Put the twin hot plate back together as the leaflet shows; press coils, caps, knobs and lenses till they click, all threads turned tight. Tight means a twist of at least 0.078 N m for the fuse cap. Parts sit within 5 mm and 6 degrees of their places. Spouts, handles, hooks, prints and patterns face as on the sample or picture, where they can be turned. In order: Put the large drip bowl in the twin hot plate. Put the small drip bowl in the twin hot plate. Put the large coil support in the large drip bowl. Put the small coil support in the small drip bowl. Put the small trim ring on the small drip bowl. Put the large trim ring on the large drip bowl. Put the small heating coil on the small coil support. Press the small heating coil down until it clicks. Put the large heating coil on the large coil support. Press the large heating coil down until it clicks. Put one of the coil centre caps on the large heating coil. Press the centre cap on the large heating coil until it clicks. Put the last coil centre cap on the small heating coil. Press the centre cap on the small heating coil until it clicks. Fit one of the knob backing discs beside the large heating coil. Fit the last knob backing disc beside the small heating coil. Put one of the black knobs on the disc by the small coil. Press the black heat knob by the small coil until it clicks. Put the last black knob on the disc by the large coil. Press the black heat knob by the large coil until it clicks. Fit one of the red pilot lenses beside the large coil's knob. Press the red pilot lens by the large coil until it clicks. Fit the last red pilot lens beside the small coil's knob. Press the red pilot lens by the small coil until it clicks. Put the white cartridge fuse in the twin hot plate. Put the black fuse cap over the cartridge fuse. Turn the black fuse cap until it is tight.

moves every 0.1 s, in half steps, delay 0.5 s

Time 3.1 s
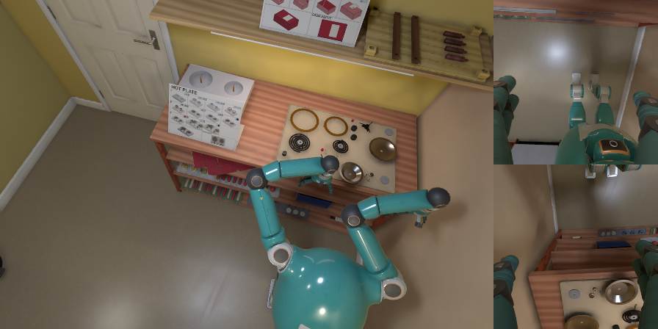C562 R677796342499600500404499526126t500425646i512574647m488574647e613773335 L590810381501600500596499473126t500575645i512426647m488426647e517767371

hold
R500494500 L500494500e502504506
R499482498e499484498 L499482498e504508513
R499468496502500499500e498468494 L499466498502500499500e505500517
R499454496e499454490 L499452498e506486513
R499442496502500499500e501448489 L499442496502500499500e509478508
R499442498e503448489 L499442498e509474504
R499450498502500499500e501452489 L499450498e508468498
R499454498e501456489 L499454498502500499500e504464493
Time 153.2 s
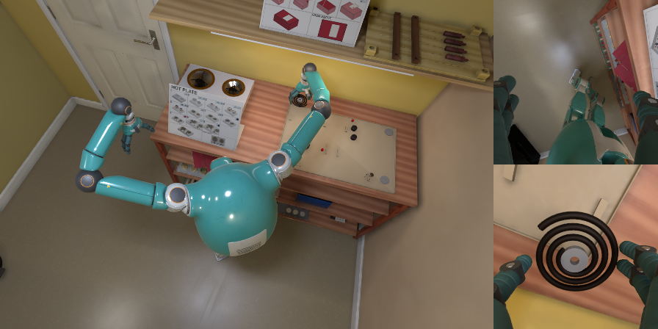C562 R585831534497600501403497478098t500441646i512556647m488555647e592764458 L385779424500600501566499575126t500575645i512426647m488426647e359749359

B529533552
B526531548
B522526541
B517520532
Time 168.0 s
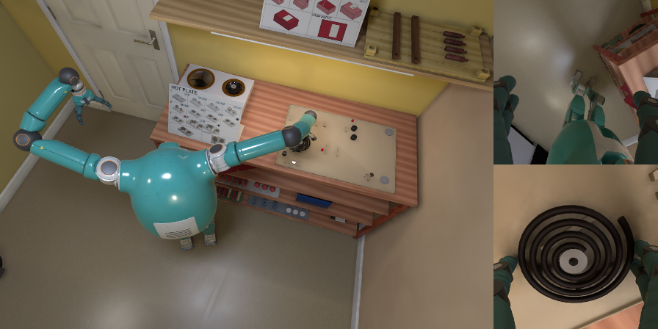C562 R587856475498600500429498430126t500424645i512571647m488570647e554761419 L326780461501600500579499561126t500575645i512426647m488426647e288749402

R500484500
R500462502
R494438509500498500500
R487422518500494500500t500516505m500490502
R473418540500486500500
R461426562500476500500
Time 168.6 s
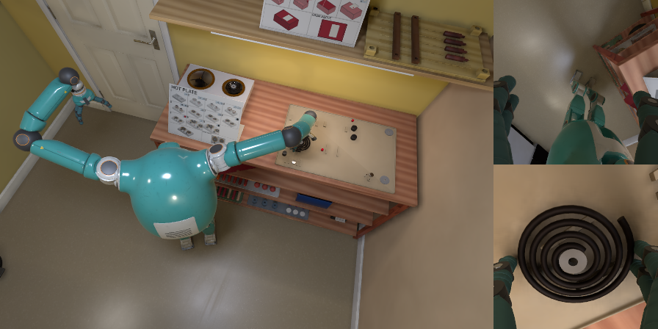C562 R587856475498600500429499430126t500423645i512570646m488569647e554761419 L326780461501600500579499561126t500575645i512426647m488426647e288749402

R450448581500464500500
R444468588500454500500
R442484590500450500500
R443494588502448500500
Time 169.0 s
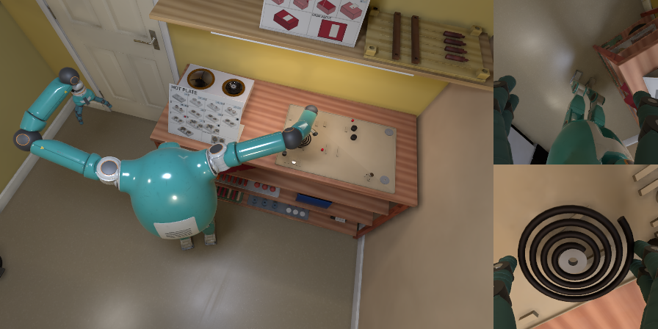C562 R586844477498600500431498428126t500424645i512570646m488569647e554758415 L326780461501600500579499561126t500575645i512426647m488426647e288749402

R445500586502450500500
R447500582500456500500e473512575
R453500573500464500500
R461498562502474500500
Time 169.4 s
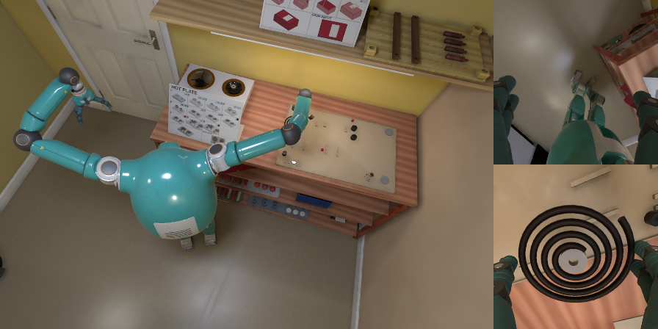C562 R576832492498600500451499413126t500424645i512570646m488569646e553759423 L326780461501600500579499561126t500575645i512426647m488426647e288749402

R470500544502484500500
R481498531500490500500
R489498516
hold
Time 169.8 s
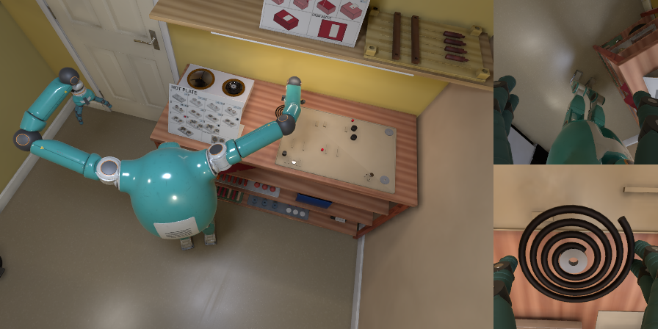C562 R563832511498600500486499401126t500424645i512570646m488569646e549763438 L326780461501600500579499561126t500575645i512426647m488426647e289749402

R500500500
hold
B500500501
L500500500 B502503508
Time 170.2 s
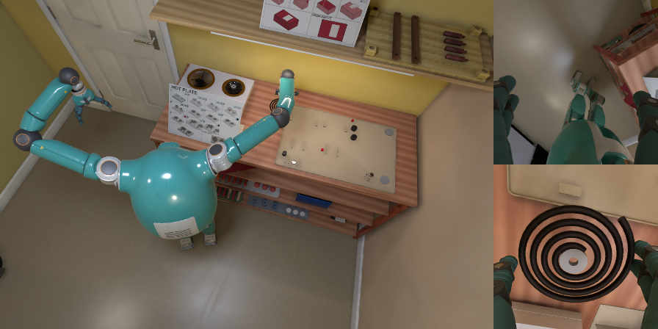C562 R557831521498600500501500400126t500424645i512570646m488569646e544765448 L326780461501600500579499561126t500575645i512426647m488426647e289749402

B507508521
B512514535
B515520548
B518525559
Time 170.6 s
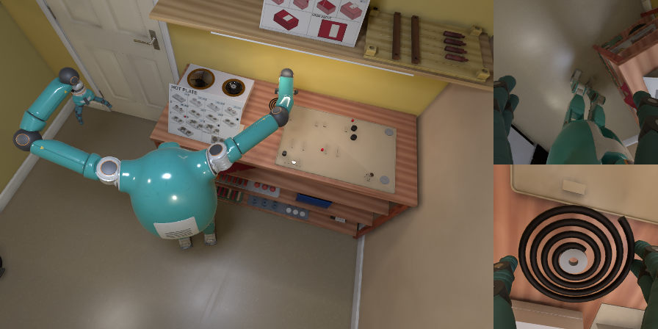C562 R556831522498600500501500400126t500424645i512570646m488569646e543765449 L326780461501600500579499561126t500575645i512426647m488426647e289749402

B521528567
B522530572
B522530573
B522529571
